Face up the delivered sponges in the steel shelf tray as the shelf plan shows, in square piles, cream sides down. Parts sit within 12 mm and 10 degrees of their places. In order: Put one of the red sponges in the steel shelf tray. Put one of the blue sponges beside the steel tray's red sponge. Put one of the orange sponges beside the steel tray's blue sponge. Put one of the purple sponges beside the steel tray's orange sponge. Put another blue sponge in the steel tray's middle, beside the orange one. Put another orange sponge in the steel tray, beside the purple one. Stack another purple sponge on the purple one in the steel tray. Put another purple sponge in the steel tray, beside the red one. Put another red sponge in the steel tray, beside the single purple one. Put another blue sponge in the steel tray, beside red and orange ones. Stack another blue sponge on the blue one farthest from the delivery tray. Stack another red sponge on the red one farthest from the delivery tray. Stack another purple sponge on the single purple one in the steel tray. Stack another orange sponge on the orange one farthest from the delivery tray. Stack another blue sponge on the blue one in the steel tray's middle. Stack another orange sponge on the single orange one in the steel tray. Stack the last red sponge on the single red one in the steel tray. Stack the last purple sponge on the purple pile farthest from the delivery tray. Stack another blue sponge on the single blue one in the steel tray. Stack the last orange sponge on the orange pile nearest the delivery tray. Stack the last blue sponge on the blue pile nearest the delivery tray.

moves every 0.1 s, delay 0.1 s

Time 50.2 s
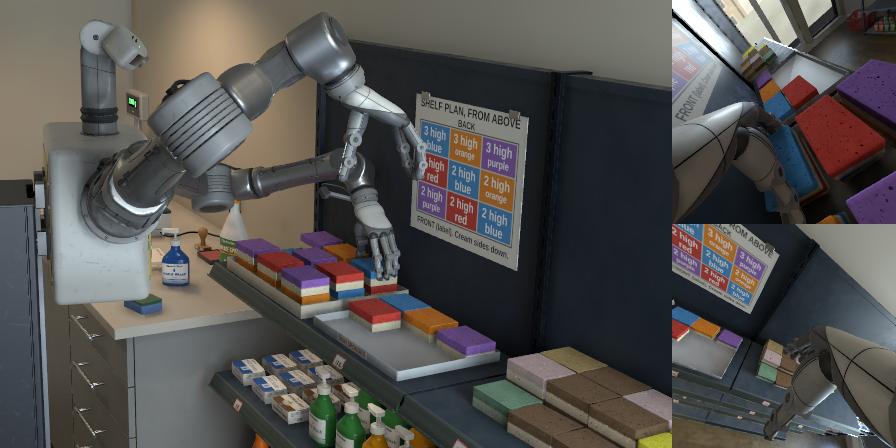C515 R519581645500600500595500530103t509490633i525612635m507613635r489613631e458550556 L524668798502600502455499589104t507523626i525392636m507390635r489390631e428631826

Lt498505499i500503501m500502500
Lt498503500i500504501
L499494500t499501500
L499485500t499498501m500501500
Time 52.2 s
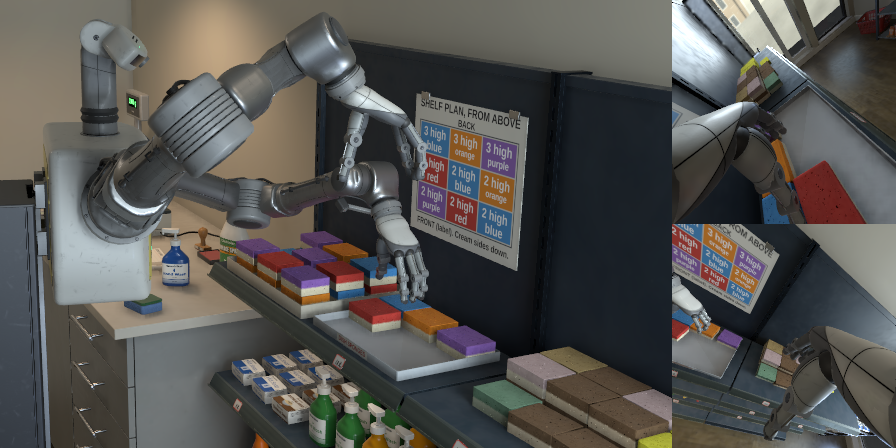C515 R519581644500600500595500530103t509490633i525612635m507613635r489613631e458550556 L534661735502600502452499588104t507525626i525397636m507395635r489392631e454634804

L503507474t499500500
L502506485t499500500
L500504495t499500500
Lt499500500
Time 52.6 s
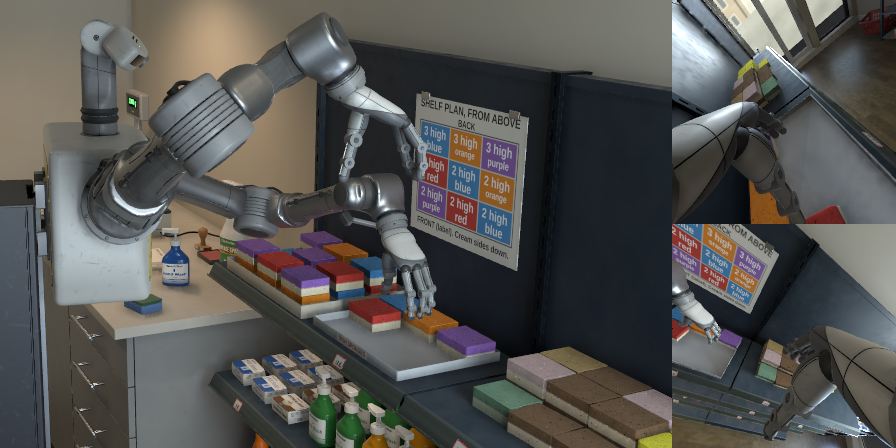C515 R519581644500600500595500530103t509490633i525612635m507613635r489613631e458550556 L536664722502600501452500588104t507525625i525397636m507395635r489392631e458637796

L498499501t499499500
Lt499500500
L498499500t499499500
Lt499500500
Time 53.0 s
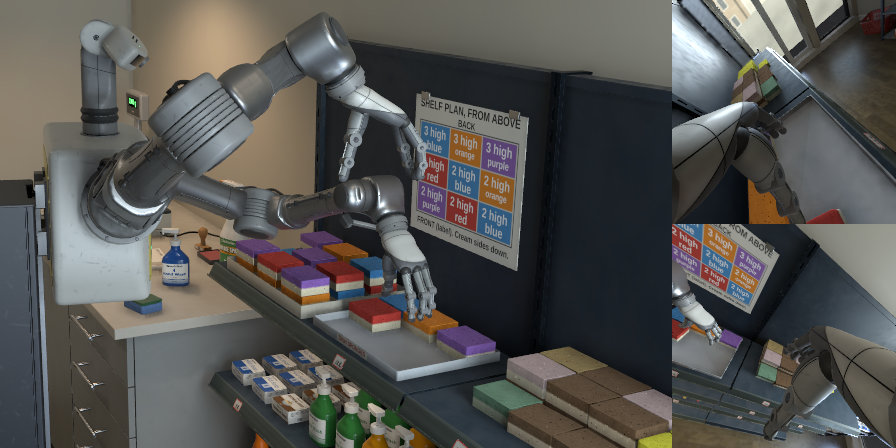C515 R519581644500600500595500530103t509490633i525612635m507613635r489613631e458550556 L537665722502600501452500588104t507525626i525397636m507395635r489392631e458637796

Lt499500500
L498499502t499500500
Lt499500500
Lt499500500
Lt499500500
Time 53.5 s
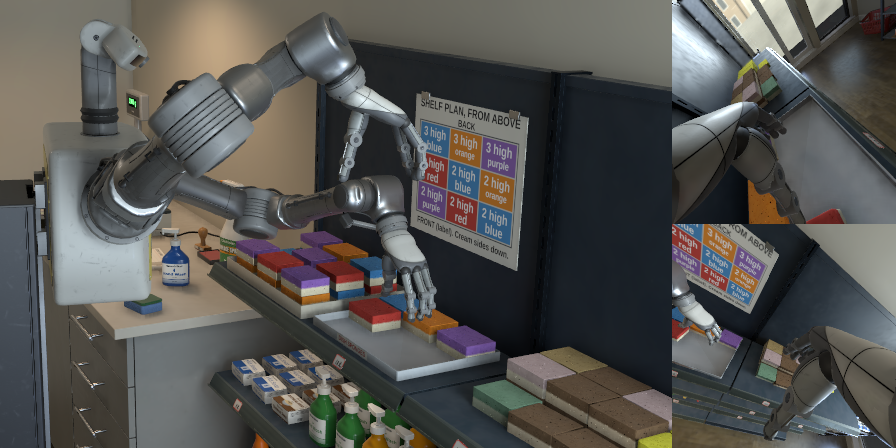C515 R519581644500600500595500530103t509490633i525612635m507613635r489613631e458550556 L536665722502600501452500588104t507525626i525397636m507395635r489392631e458637796

Lt499500500
Lt499499500
Lt499499500
Lt499499500
Lt499500500
Lt499500500
Lt499500500
Lt499500500
Lt499500500
Lt499500500
Lt499500500
Lt499500500
Lt499500500
Lt499500500
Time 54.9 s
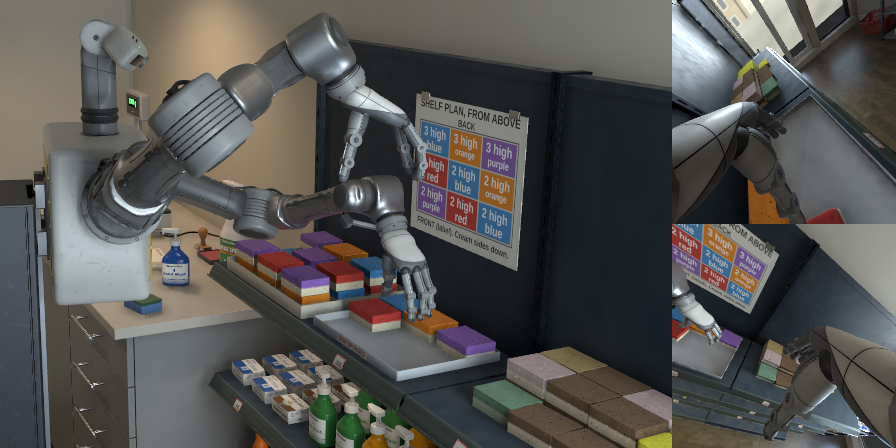C515 R519581644500600500595500530103t509490633i525612635m507613635r489613631e458550556 L536665722502600501452500588104t507524626i525397636m507395635r489392631e458637796

Lt499500500
Lt499500500
Lt499500500
Lt499500500
Lt499500500
Lt499500500
Lt499500500
Lt499500500
Lt499500500
Lt499499500
Lt499499500
Lt499499500
Lt499500500
Lt499500500
Lt499500500
Lt499500500
Lt499500500
Lt499500499
Lt499500499
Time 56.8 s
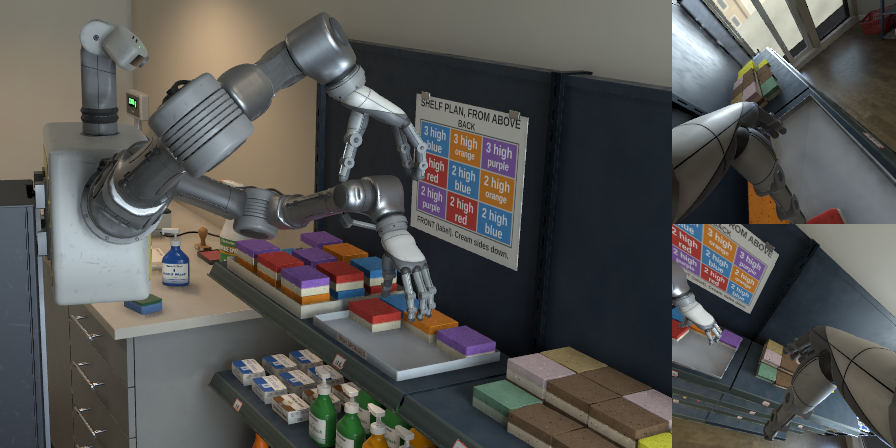C515 R519581644500600500595500530103t509490633i525612635m507613635r489613631e458550556 L536665722502600501452500588104t507524627i525397636m507395635r489392631e458637796

Lt499500500
Lt499500500
Lt499500500
Lt499500500
Lt499499500
Lt499500500
Lt499500500
Lt499500500
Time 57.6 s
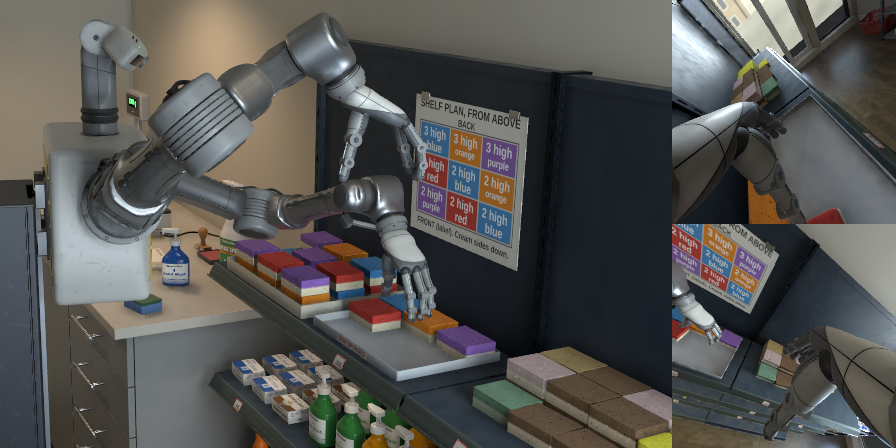C515 R519581644500600500595500530103t509490633i525612635m507613635r489613631e458550556 L536665722502600501452500588104t507524627i525397636m507395635r489392631e458637796

Lt499500500
Lt499500500
Lt499500500
Lt499500500
Lt499500500
Lt499500500
Lt499500499
Lt499500499
Lt499499500
Lt499499500
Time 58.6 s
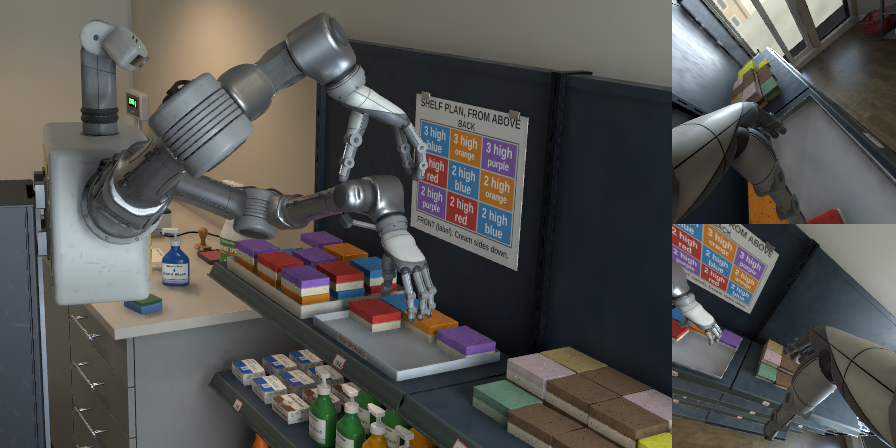C515 R519581644500600500595500530103t509490633i525612635m507613635r489613631e458550556 L536665722502600501452500588104t507525626i525397636m507395635r489392631e458637796

Lt499499500
L498499502t500504498i500489498m500491499r500493499
L497496507t500499500
L495494515t501495501m500492499
L493493529t501491503
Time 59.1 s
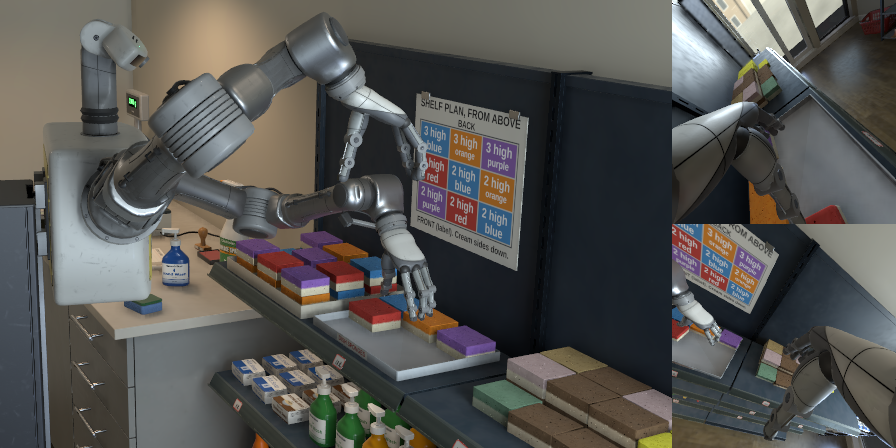C515 R519581644500600500595500530103t509490633i525612635m507613635r489613631e458550556 L536664723502600501452500588104t507526625i525387635m507388635r489387631e458637797

L491494541500501500500t501494503
L490495550t500497501
L489496553500501500500t500497501
L489496554t500494502i500501500
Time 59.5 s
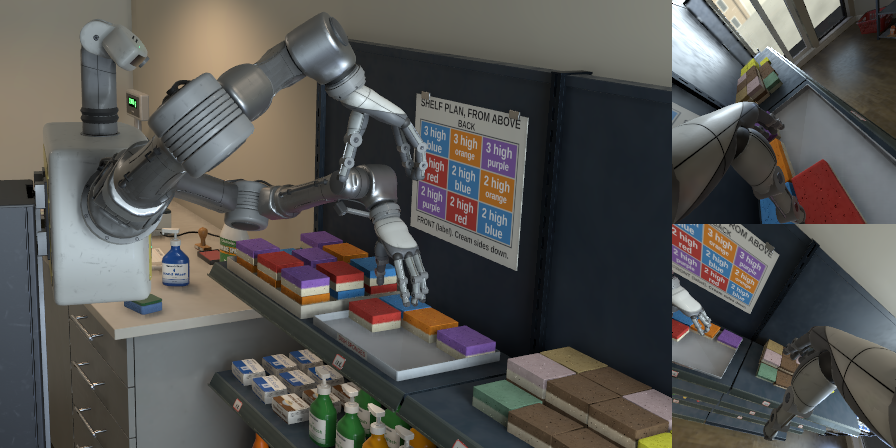C515 R519581644500600500595500530103t509490633i525612635m507613635r489613631e458550556 L533662741503600501453500588104t508518629i525386634m507385634r489385630e452635806

L489496554501501500500t500487503i500507502m500504501
L489496554t500498501i500499499m499500500
L488496555500501500500t499498501i500501500m500501500
L488496555500501500500t499504500i500496499m500498500
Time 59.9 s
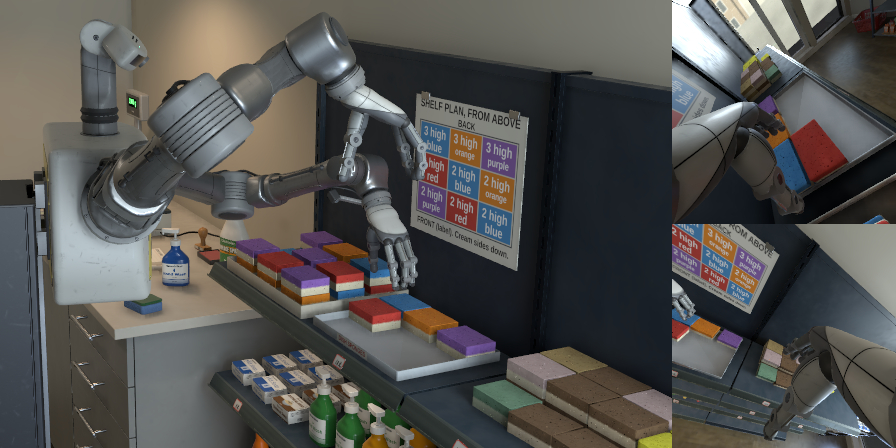C515 R519581644500600500595500530103t509490633i525612635m507613635r489613631e458550556 L530661763504600502454500589104t509510632i525388635m506387634r489385630e442632817

L489496554
L489496554501501501500m500499500
L490496552
L491496544500501500500
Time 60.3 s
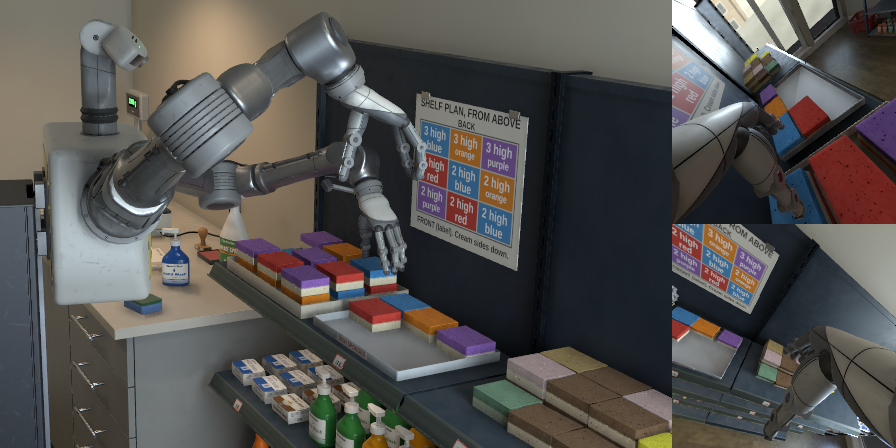C515 R519581645500600500595500530103t509490633i525612635m507613635r489613631e458550556 L526659785504600502455500589104t508512632i525386634m507385634r489385630e433628825

L492497536
L494498524
L496499514501500500500
L498500506
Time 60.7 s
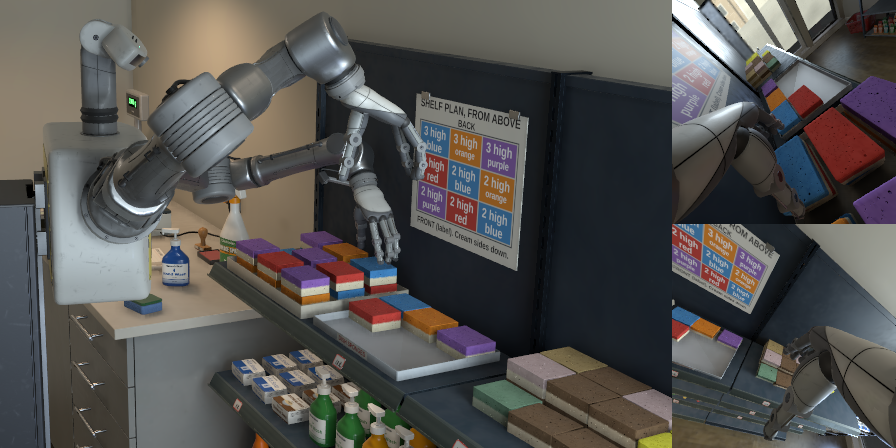C515 R519581645500600500595500530103t509490633i525612635m507613635r489613631e458550556 L523658798504600501456501590104t508512632i525386634m507385634r489385630e428626828

hold
hold
hold
hold
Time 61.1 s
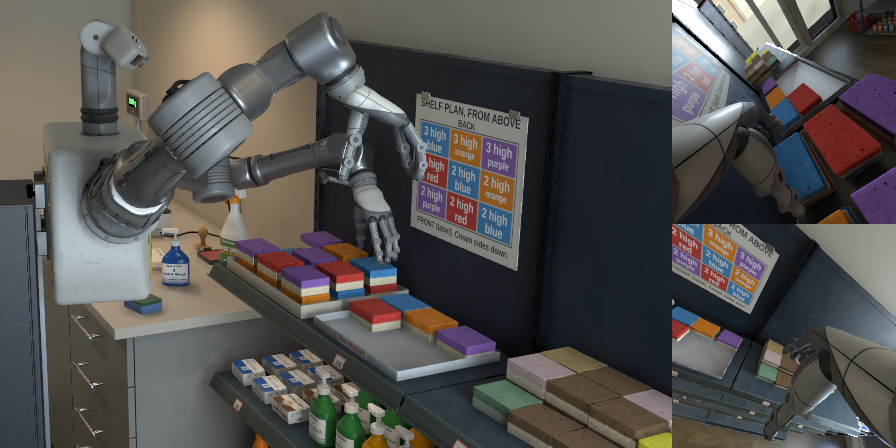C515 R519581645500600500595500530103t509490633i525612635m507613635r489613631e458550556 L523659799504600502456500590104t508512632i525386634m507385634r489385630e428625829

hold
hold
L499499499
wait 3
L499508500
L498517500t500497501i500502501m500502501r500502501
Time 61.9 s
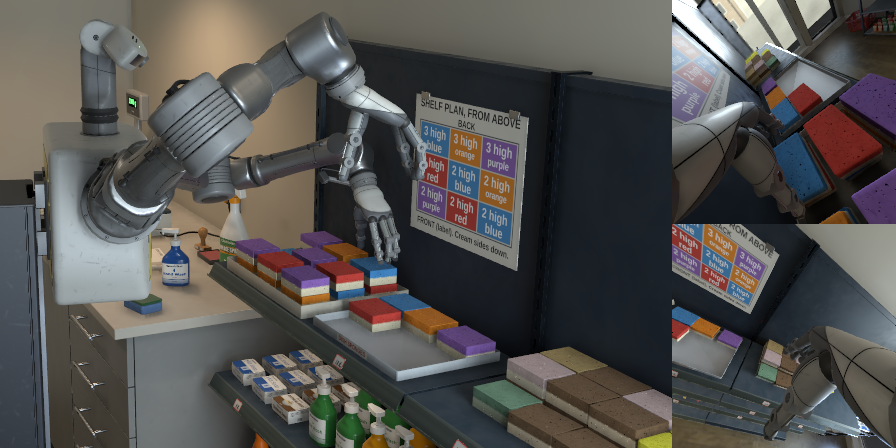C515 R519581645500600500595500530103t509490633i525612635m507613635r489613631e458550556 L524659799504600502456500590104t508512632i525386634m507385634r489385630e428625829

L498522500500500501500t500496501i500503501m500501500
L499520500t500493502i500505502m500502500r500507501
L499514500t500498501i500503501m500503501r500502500
L499508500t500502499m500504500r500504500
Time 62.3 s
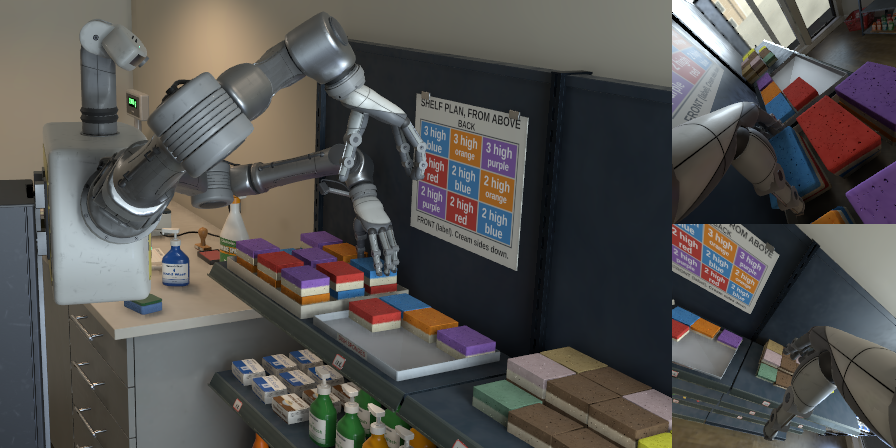C515 R519581645500600500595500530103t509490633i525612635m507613635r489613631e458550556 L523666799503600502456500590104t509509633i525388635m507387635r489388631e428629827

L498504500i500499500
L498503500t500496501i499500500m500501500r500504500
Lt501490504i500502501m500500501
L499500500t500489504i500504502r500501500
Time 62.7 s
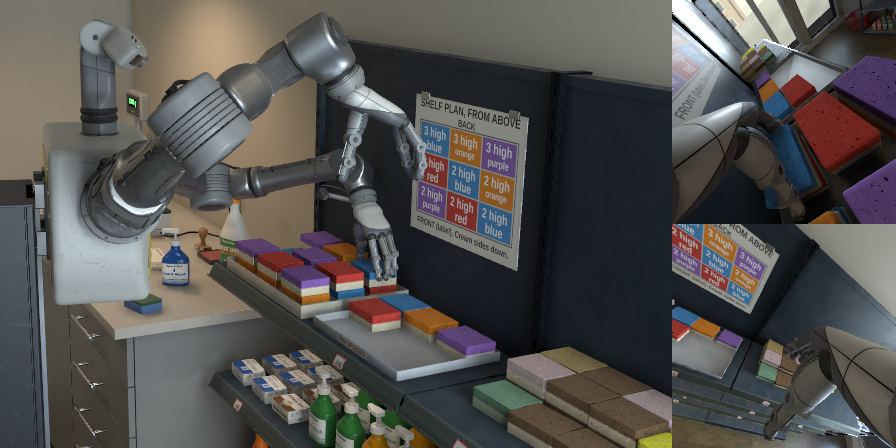C515 R518581644500600500595500530103t509490633i525612635m507613635r489613631e458550556 L523669799503600502456500590104t508513632i525387635m506391635r489391631e427630827

L499493500t500491503i500505502m500501501r500502500
L499484500t500493502i500506502r500503501
L499471498t500494502m500501500
L500462494t499495501i500504501r500503501
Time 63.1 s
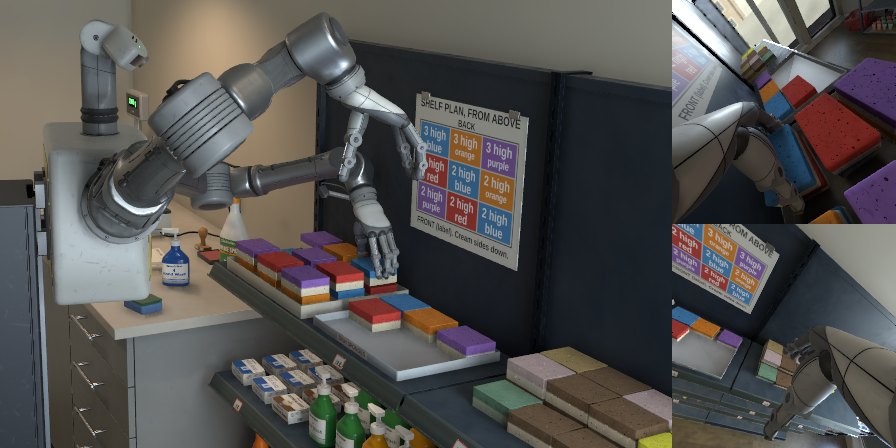C515 R519581645500600500595500530103t509490633i525612635m507613635r489613631e458550556 L523666799503600502456500590102t509508634i525389635m507391636r489391631e428629828

L502465482t499495501r500502500
L504476468500499500500t499494502r500501500
L507491454t499493502
L509501447t499493502
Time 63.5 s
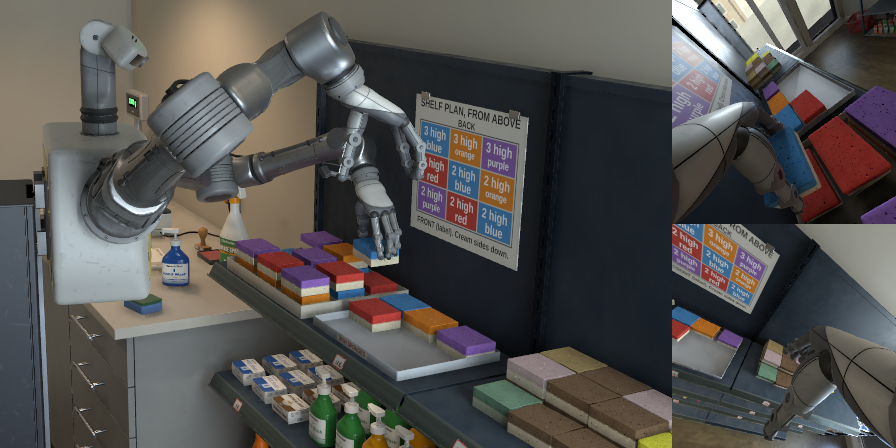C515 R518581645500600500595500530103t509490633i525612635m507613635r489613631e458550556 L524654793503600502455500590101t509508633i525392636m506391636r489394632e431624828

L510506443499499500500t499493502
L509507443t499493502
L508507443500499499500t499494501
L508507443500499499500t499494501
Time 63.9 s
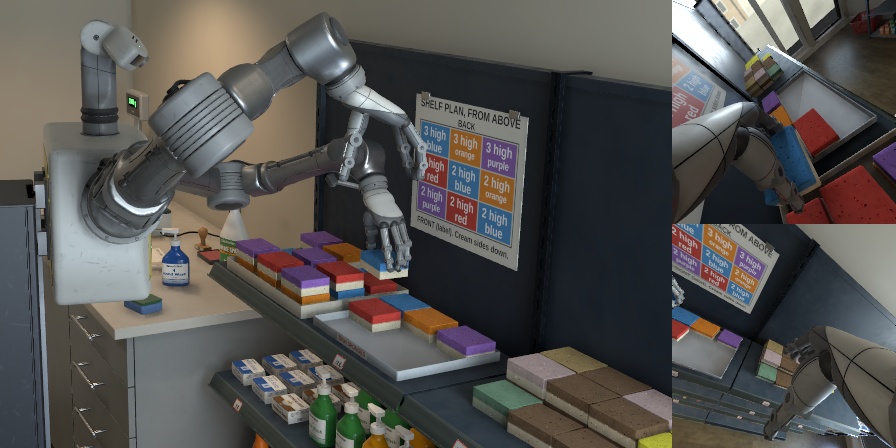C515 R519581645500600500595500530103t509490633i525612635m507613635r489613631e458550556 L529655770503600502454500589100t509507634i525392636m506391636r489394632e439628821

L508507443t499495501m500501500
L509507443t499495501i500501500m500502500
L509507444500499499500t499495501
L509507446t498494501
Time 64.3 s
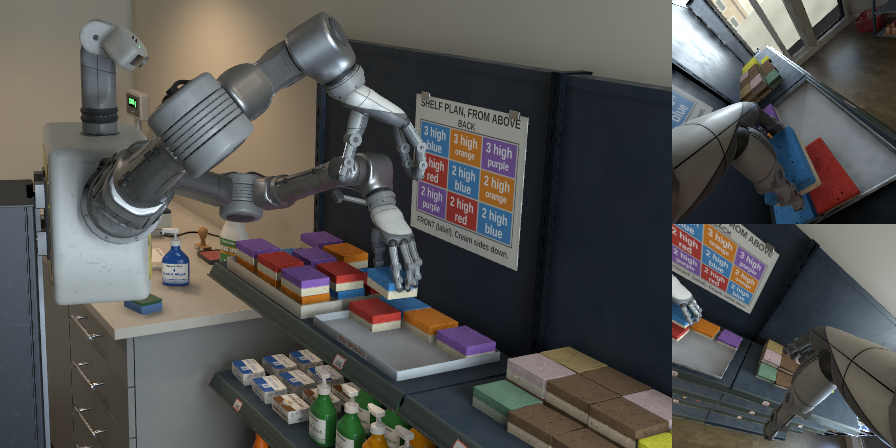C515 R519581644500600500595500530103t509490633i525612635m507613635r489613631e458550556 L532659747503600502453499588097t509506634i525393637m506392636r489394632e449633811

L507508451499499499500t498494501
L505509459t498494501
L503508473t498494501
L501507486t498495501
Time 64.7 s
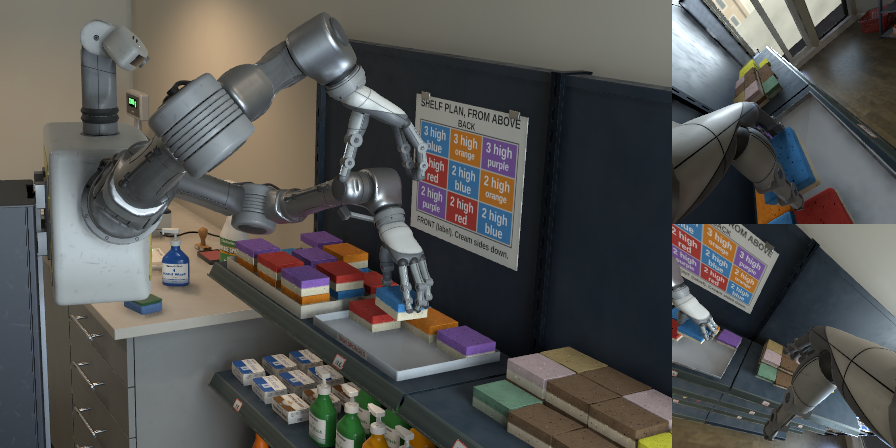C515 R519581644500600500595500530103t509490633i525612635m507613635r489613631e458550556 L536662726503600502452500588095t509505634i525394637m506393636r489394632e457636799

L499505496t498495501
Lt498495501
Lt498495501
Lt498495501
